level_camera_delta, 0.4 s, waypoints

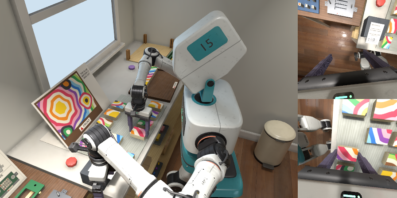R -46 904 896, 0 100 0, -93 0 38, 81. L -142 752 467, 0 100 0, 7 0 100, 128. Base. Camera 1805, 0 61 79, 100 -1 0

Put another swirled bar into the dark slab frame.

R499464520500509500490 L500500500 B500500500
